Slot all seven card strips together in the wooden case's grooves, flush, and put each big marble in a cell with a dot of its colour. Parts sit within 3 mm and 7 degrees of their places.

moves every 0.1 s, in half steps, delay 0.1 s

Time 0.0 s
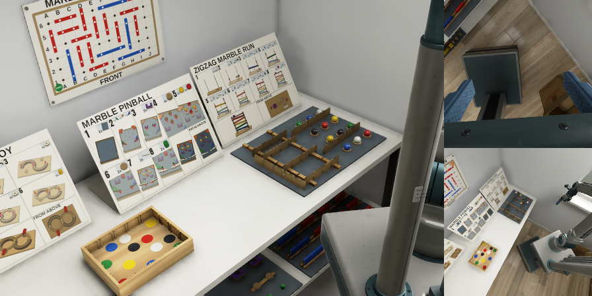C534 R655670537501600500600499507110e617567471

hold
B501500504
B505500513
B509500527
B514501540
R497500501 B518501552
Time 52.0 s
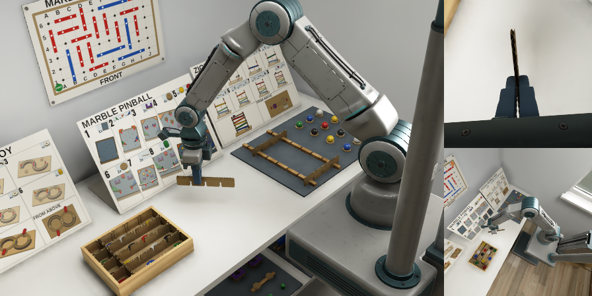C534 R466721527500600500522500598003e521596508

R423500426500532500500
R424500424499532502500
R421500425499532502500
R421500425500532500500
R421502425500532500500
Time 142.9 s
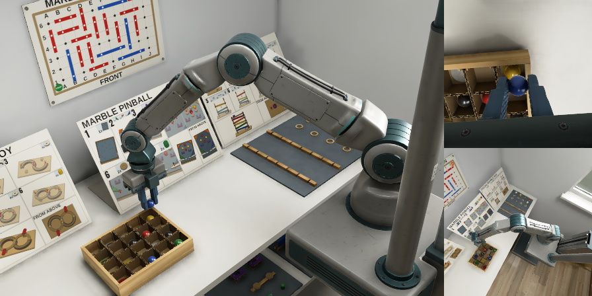C534 R432726510500600500575500566023e502615498

R421502425
R421502425
R431508433
R447514449
R467514469
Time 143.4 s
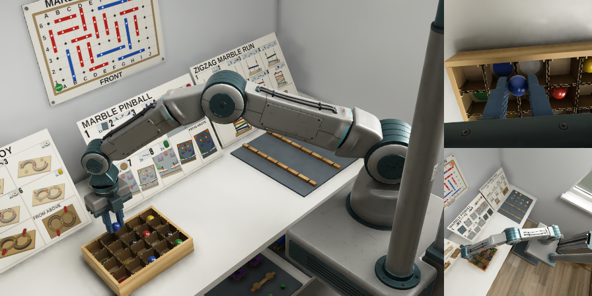C534 R413728491500600500575500566023e492631486

R487506487
hold
hold
hold
R499512502
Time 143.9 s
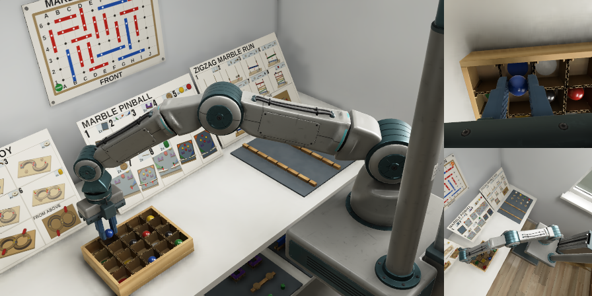C534 R411728490500600500575500566023e491633485

R499522502
R499518502
R499506502500500500510
R502500501500500500508
R503496502
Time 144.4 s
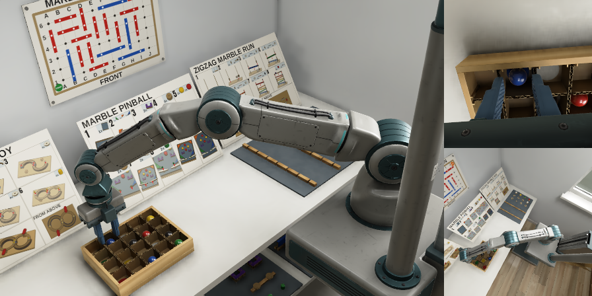C534 R411732490500600500575500566031e491636485

R514480508
R532464517500500500507
R559466533
R582482549
R593494556
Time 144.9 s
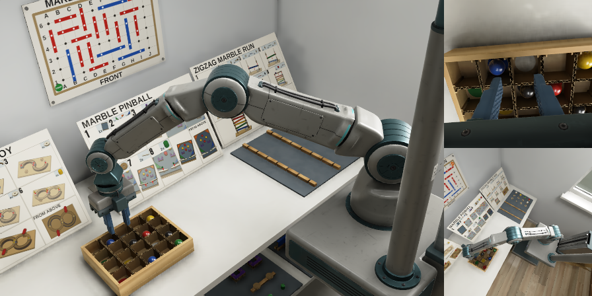C534 R423726497499600500575500566038e497620490

R594500554
R594500554
R594500557
R594500557
R594500554
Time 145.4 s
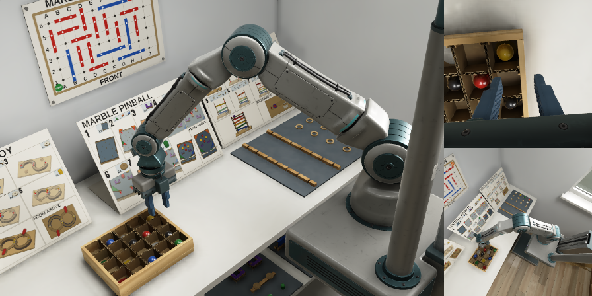C534 R449726512499600500575501566038e509604499

R594500554e546464539
R593500556e546468539
R593502556e546472537
R594502554e547474535
R594500554e547476535
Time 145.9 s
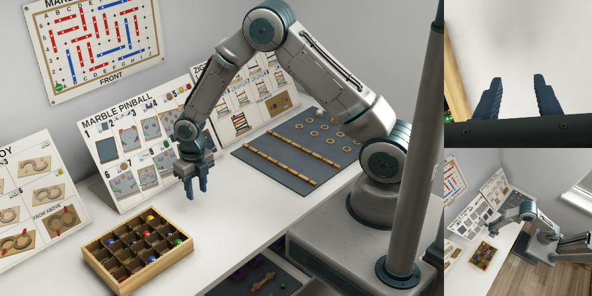C534 R474726527500600500575501566038e522595510

R593500556e548478536
R593502556e550482537
R593500556e551484535
R593500556e554486535
R593500556e556488536
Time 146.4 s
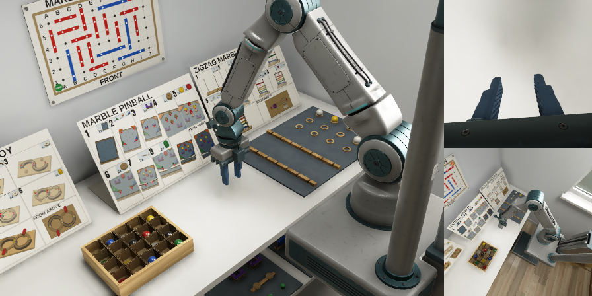C534 R500726542500600499575501566038e536590520

R595502555e556490536
R595502555e558492535
R593500556e561496534
R593500556503500499500e563496531
R594500554e564498529
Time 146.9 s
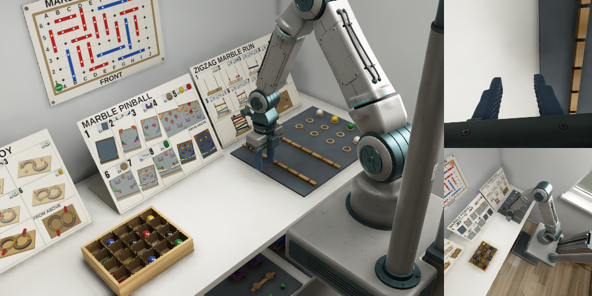C534 R526726557500600500575500566038e553589529

R593500556e564502529
R593502556e565504527
R594502557e566506526
R594500557
R594500554
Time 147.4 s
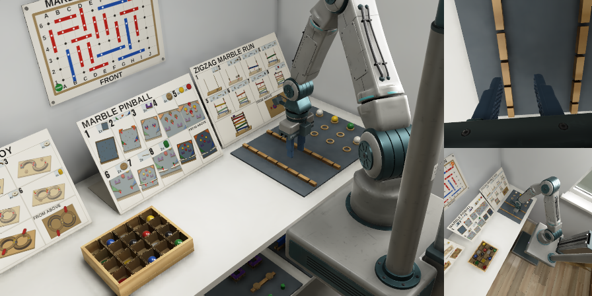C534 R551727572500600500575500566038e572590537

R594502554
R593502556500500500500
R593500556
R594500554
R594500554
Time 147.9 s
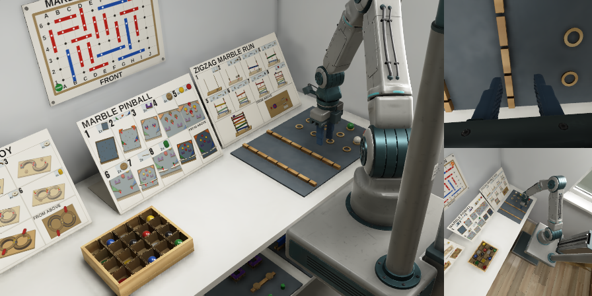C534 R577727587500600500575500566038e590594541

R594500554
R593504556
R589506554
R572512543
R551518531
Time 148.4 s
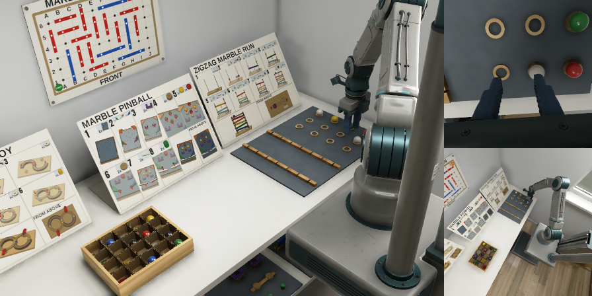C534 R601729601500600500575500566038e605602545

R526514515
hold
hold
hold
R499518497
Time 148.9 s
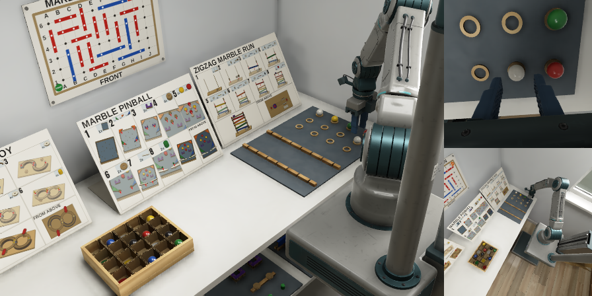C534 R604730603500600500575500566038e607604546

R500534496
R499542497
R501540498
R501530498
R498518499
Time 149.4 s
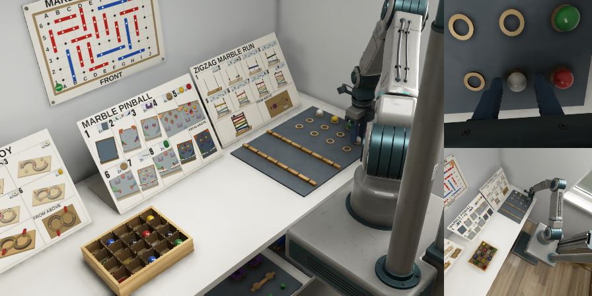C534 R604740602500600500575500566038e607610550

R497508501
hold
hold
R501500498500500500462
hold
